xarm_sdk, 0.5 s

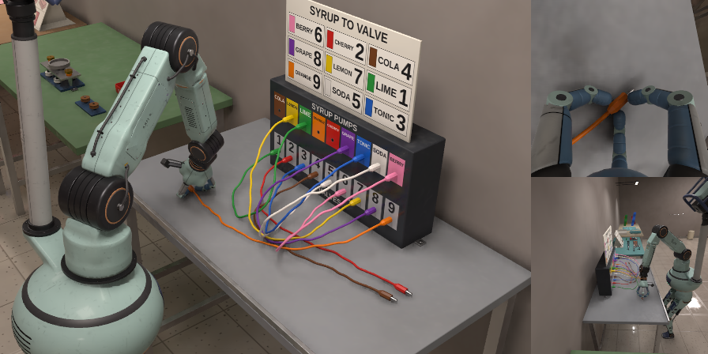R 391 304 8, 8 54 -84, 91 30 28, 26, tips 0 -21 132, 18 11 133, -18 11 133. Base. Camera -477 -1204 1101, 52 68 -52, 79 -61 0
arm.set_servo_cartesian([391.1, 304.4, 8.1, 161.7, -27.9, 117.1])
arm.set_gripper_position(155)
arm.move_thumb(0.0, -20.5, 132.2)
arm.move_index(18.2, 10.6, 132.5)
arm.move_middle(-18.4, 10.5, 132.8)
base.move(0.0, 0.0, 0.0)

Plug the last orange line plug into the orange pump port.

arm.set_servo_cartesian([392.9, 303.9, 4.3, 161.2, -27.9, 117.3])
arm.set_gripper_position(19)
arm.move_thumb(0.0, -16.5, 132.5)
arm.move_index(14.7, 8.0, 132.5)
arm.move_middle(-11.1, 7.0, 132.8)
